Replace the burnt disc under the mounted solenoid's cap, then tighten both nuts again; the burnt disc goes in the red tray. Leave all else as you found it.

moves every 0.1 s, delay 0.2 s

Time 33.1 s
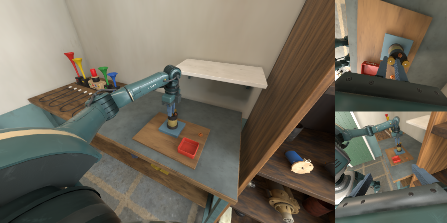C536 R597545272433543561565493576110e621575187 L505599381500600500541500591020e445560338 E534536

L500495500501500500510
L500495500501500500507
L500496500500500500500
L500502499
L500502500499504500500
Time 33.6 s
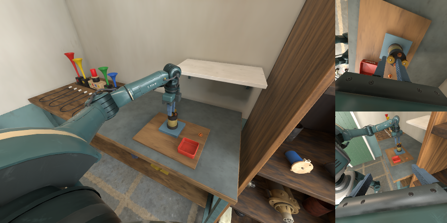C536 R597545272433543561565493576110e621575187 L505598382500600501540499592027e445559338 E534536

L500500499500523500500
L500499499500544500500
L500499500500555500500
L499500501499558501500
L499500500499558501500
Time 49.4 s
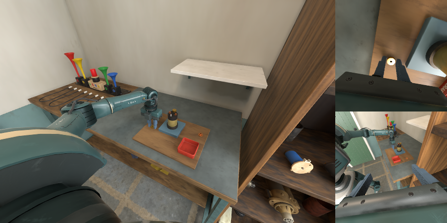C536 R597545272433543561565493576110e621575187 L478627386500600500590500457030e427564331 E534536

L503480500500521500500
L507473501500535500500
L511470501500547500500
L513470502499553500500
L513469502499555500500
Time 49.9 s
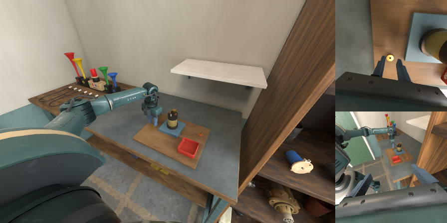C536 R597545272433543561565493576110e621575187 L480618387500600500568500427030e428560333 E534536

L514470502500555500500
L514471502500555500500
L515473502499555500500
L517476502499555500500
L520479503500555500500
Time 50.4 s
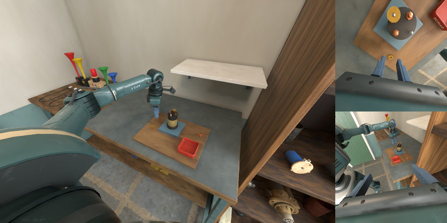C536 R597545272433543561565493576110e621575187 L487602387500600500477500403030e434554336 E534536

L522483503500555500500
L524488503500554501500
L528493504500555501500
L530498504500554500500
L529501504499553500500
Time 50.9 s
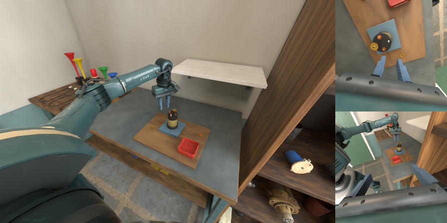C536 R597545272433543561565493576110e621575187 L497593389500600500409500458030e442551339 E534536

L522506503499546500500
L513509501500537500500
L505508500500522500500
L501503500500508500500
hold
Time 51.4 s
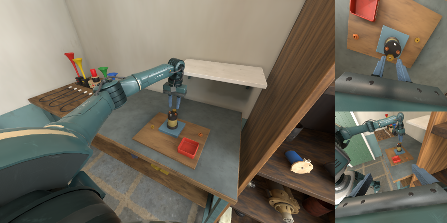C536 R596545272433543561565493576110e621575187 L509595390500600500409500541030e454549340 E534536

hold
L500502500500504500497
L500505500500509500500
L500507500500511500500
L500507500500510500500
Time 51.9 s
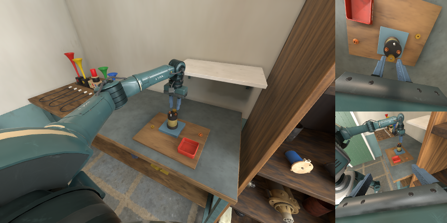C536 R597545272433543561565493576110e621575187 L510596390500600500414500551027e454550340 E534536

L500507501500506500500
L500508501500503500500
L501506500
hold
hold
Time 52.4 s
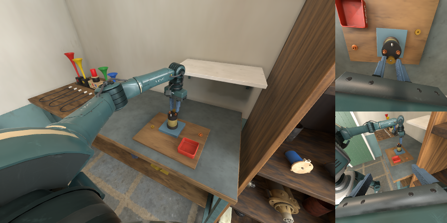C536 R597545272433543561565493576110e621575187 L510600391500600500421500561027e455551340 E534536

hold
L500500500500500500473
hold
hold
hold
L500500499500487500500
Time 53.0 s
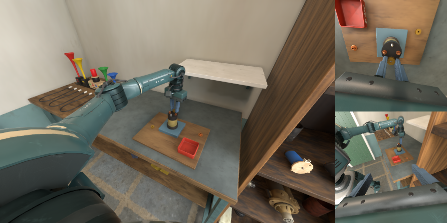C536 R597545272433543561565493576110e621575187 L510600391500600500421500561021e455551340 E534536

L500499499501466499500
L500499499501450499500
L500499499500443500500
L501499499500442500500
L501499499500442499500
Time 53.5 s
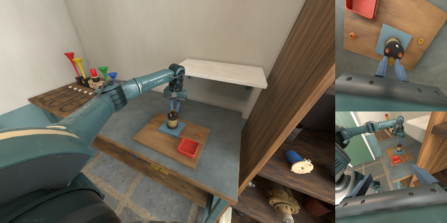C536 R597545272433543561565493576110e621575187 L510600390500600501403500525021e454552340 E534536

L501499499500442499500
L501499500501442499500
L501499500501442499500
L501499500501443499500
L501499500501442499500
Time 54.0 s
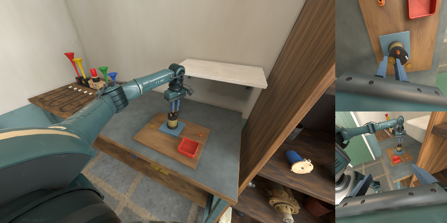C536 R597545272433543561565493576110e621575187 L510600390500600500437500422021e455553340 E534536

L501499500501443500500
L501499500501443500500
L501499500501442499500
L501499500502443499500
L501499500501442500500
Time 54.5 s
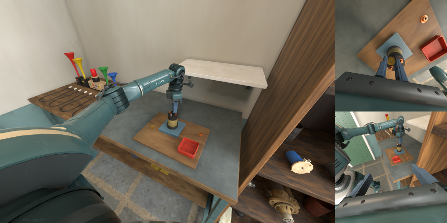C536 R597545272433543561565493576110e621575187 L510600390500600499534499406021e455554340 E534536

L501499500501442500500
L501499501501442500500
L501499501501443500500
L501499501501443500500
L501498501501443500500
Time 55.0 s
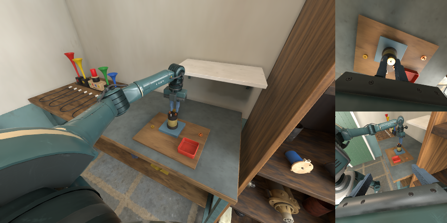C536 R597545272433543561565493576110e621575187 L510600390500600500598500482021e456556339 E534536

L501497501501443500500
L501496501501443500500e504506498
L501495501501442500500
L501495501501454500500
L501495501501477500500
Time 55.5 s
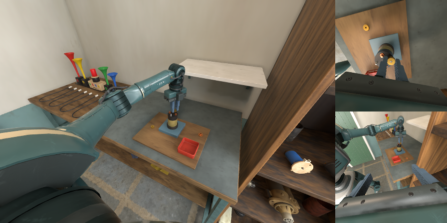C536 R597545272433543561565493576110e621575187 L510600390500600499566501575021e457559339 E534536

hold
hold
L501495501501501499510
L500495501501501499506
L500495500
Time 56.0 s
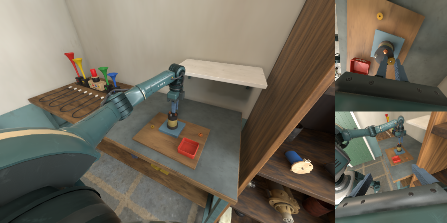C536 R597545272433543561565493576110e621575187 L510600390499600499540501592021e458560338 E534536

hold
L500501500500504500500
L500500500500523501500
L500499500500543501500
L499498500500555500500
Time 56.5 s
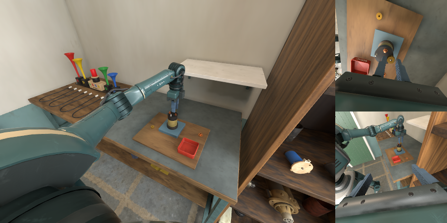C536 R597545272433543561565493576110e621575187 L510599390500600500545500589027e457559339 E534536

L499499500499557500500
L500499500499557500500
L501500500500557500500
L500501500500557500500
L499500500500557500500
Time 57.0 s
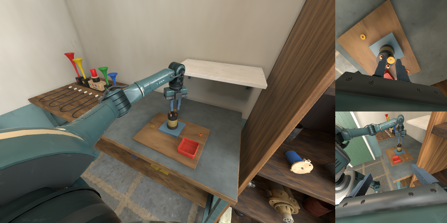C536 R597545272433543561565493576110e621575187 L510598390500600500598500522027e456556339 E534536

L500500500500557501500
L500500500500558501500
L500500500499558500500
L499500500499557500500
L500500500499557500500
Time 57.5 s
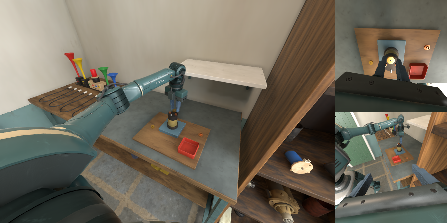C536 R597545272433543561565493576110e621575187 L510599390500600501569501427027e455554340 E534536

L500500500500557500500
L500500500500557500500
L500500500500557501500
L500500500499557501500
L501500500499557500500
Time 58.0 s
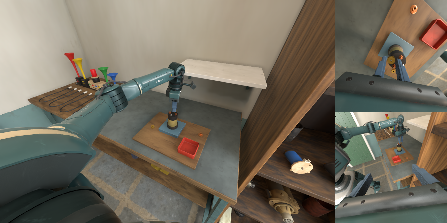C536 R597545272433543561565493576110e621575187 L510599390500600500463501407027e454552340 E534536

L500500500499557500500
L500500500500557500500
L500500500500557500500
L500500500499558500500
L500500500499558501500
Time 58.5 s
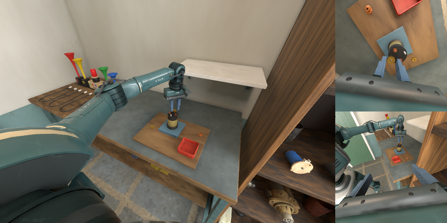C536 R597545272433543561565493576110e621575187 L510599390500600500401500483027e454551340 E534536

L500500500500553501500
L500503500500534500500
L500505500500513500500
hold
L500502500500500500500
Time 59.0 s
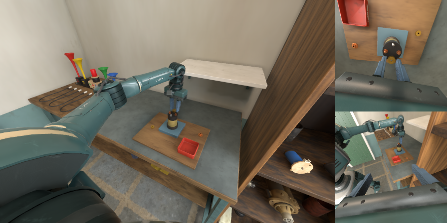C536 R597545272433543561565493576110e621575187 L510599390500600500421500561027e454550340 E534536

hold
hold
L500499500500500500474
hold
hold
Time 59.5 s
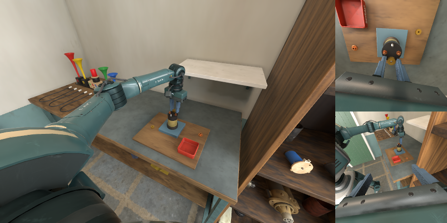C536 R597545272433543561565493576110e621575187 L510600390500600500421500561026e454550340 E534536

hold
L500500500500496500500
L501499500500477500500
L501499500500456500500
L501499500501446499500e500507499
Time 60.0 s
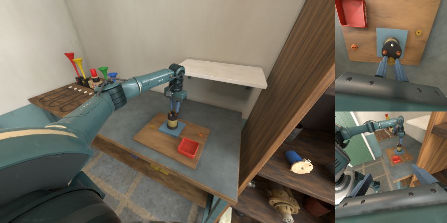C536 R597545272433543561565493576110e621575187 L510600390500600500414500550021e454550340 E534536

L500499500501444500500
L500499500501443500500
L501499500501443500500
L501499500501443500500
L501499500501443499500
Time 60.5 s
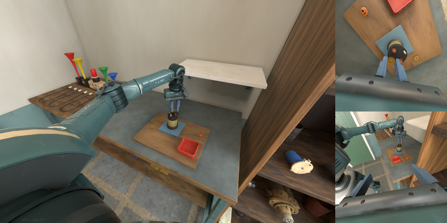C536 R597545272433543561565493576110e621575187 L510600390500600500411500454021e455553340 E534536

L500499500501443499500
L500499500501442499500
L501499500501443499500
L501499500501442499500
L501499500501442500500
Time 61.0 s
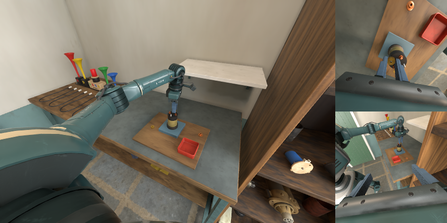C536 R597545272433543561565493576110e621575187 L510600390500600500484500401021e455554340 E534536

L501499500501443500500
L501499500501444500500
L501499500502443500500
L501499500502442500500
L501499500501443500500
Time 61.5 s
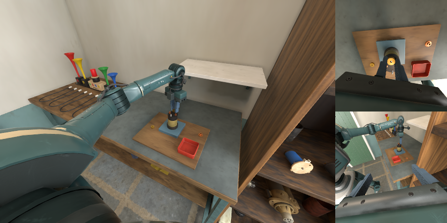C536 R597545272433543561565493576110e621575187 L510600390500600500583500444021e456556339 E534536

L501499500501444500500
L501498500501443500500
L501498500501442500500
L501497500501442500500
L501496500501443499500
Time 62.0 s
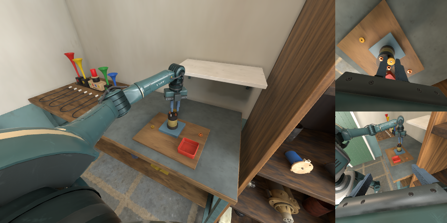C536 R597545272433543561565493576110e621575187 L510600390500600500591500542021e456557339 E534536

L501495500501447499500
L501495500501466499500
L501495500500487499500
hold
hold
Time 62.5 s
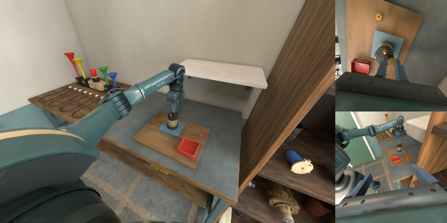C536 R597545272433543561565493576110e621575187 L510600390500600500540500591021e457559339 E534536

L501495500501500500510
L501495500501500500506
hold
hold
L499502500499504500500
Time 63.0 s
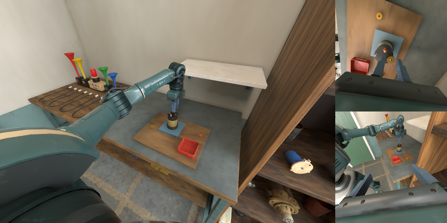C536 R597545272433543561565493576110e621575187 L510598391500600501540499592027e457558339 E534536

L499500500499523500500
L499499500500544500500
L499499500500555500500
L500499500500557501500
L500499500500558501500
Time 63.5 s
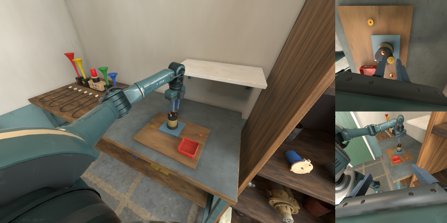C536 R597545272433543561565493576110e621575187 L510599390500600500574500568027e456557339 E534536

L500500500499557500500
L500500500499557500500
L500500500500557500500
L500500500500557500500e499500500
L500500500499558500500
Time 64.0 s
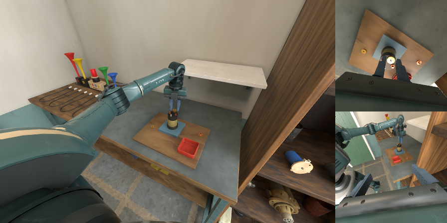C536 R597545272433543561565493576110e621575187 L510598390500600500592500462027e455555340 E534536

L500501500499557501500
L500500500500557501500
L500500500500557500500
L500500500499558500500
L500500500499557500500
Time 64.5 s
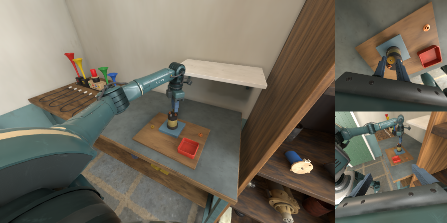C536 R597545272433543561565493576110e621575187 L510598390500600500514500401027e455553340 E534536

L500500500500557500500
L499500500500558500500
L500500500499558500500
L500499500499558500500
L501500500500557501500
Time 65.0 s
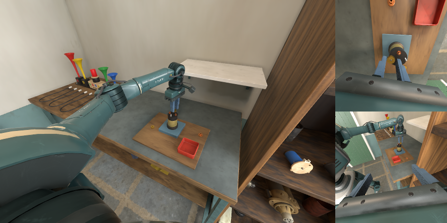C536 R597545272433543561565493576110e621575187 L510599390500600500429500429027e454552340 E534536

L500500500500558501500
L500500500499557500500
L500500500499557500500
L500500500500552500500
L500503500500534500500
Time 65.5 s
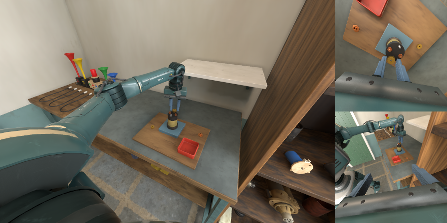C536 R597545272433543561565493576110e621575187 L510598390500600500406500534027e454550340 E534536

L499505500500514500500
L500505500
hold
hold
hold
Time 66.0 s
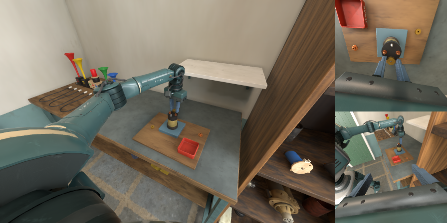C536 R597545272433543561565493576110e621575187 L510600390500600500421500562027e454550340 E534536

L500500500500499500473
hold
hold
hold
L500500500500488500500
L500499500500466500500
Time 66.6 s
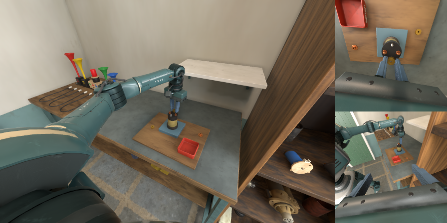C536 R597545272433543561565493576110e621575187 L510600390500600500421500561021e454550340 E534536

L500499500500449500500
L500499500500443500500
L500499500501443500500
L500499500501443500500
L500499500501443500500
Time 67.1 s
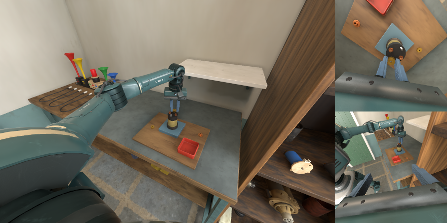C536 R597545272433543561565493576110e621575187 L510600390500600500400500493021e454551340 E534536

L500499500501443500500e501506499
L500499500501442499500
L500499500501442499500
L500499500501443499500
L500499500501443500500
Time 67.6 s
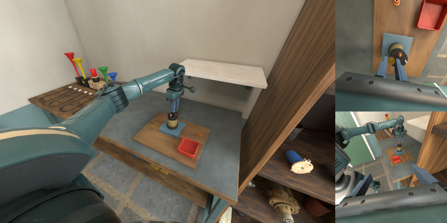C536 R597545272433543561565493576110e621575187 L510600390500600500455500411021e455553340 E534536

L500499500501442500500
L500499500501443500500
L500499500501443500500
L500499500501442500500
L500499500501442500500
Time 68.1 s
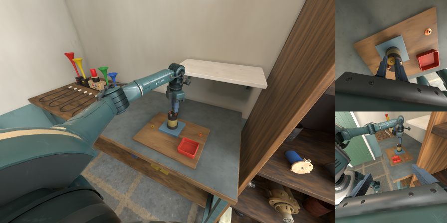C536 R597545272433543561565493576110e621575187 L510600390500600499553499415021e455554340 E534536

L500499500501443500500
L500499500501443500500
L500499500501443500500
L500498500501443500500
L500497500501443500500
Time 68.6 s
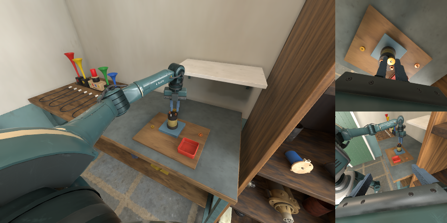C536 R597545272433543561565493576110e621575187 L510600390500600500599500513021e455556339 E534536

L500496500500442500500
L500495500501443500500
L500495501501455500500e504503499
L500495501501477500500e503503499
L500495500500493499500
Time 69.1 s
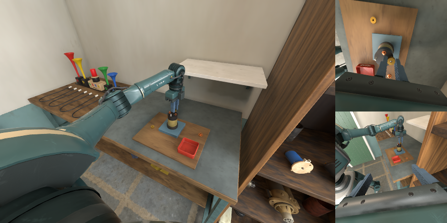C536 R597545272433543561565493576110e621575187 L510600390499600500546500589021e457559339 E534536

hold
hold
L500495500501501500510
L500495501501501500507
L500495500500500500500
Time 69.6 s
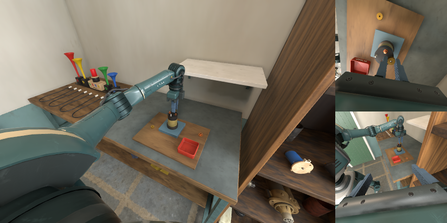C536 R597545272433543561565493576110e621575187 L510600390500600500540500592021e457559338 E534536

hold
L500502500500512500500
L500501500500535500500
L500499500500551501500
L500499500499556501500
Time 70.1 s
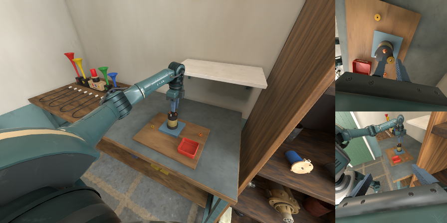C536 R597545272433543561565493576110e621575187 L510598391501600500559499581028e457558339 E534536

L500500500499557500500
L499500500500557500500
L500500499500558500500
L500500499499557501500
L500500500499557501500
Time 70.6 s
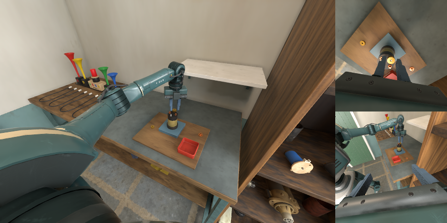C536 R597545272433543561565493576110e621575187 L510598390500600500600500492028e456556340 E534536

L500500501500557500500
L500500500500558500500
L500500500499558500500
L500500500499557500500
L500500500499558500500
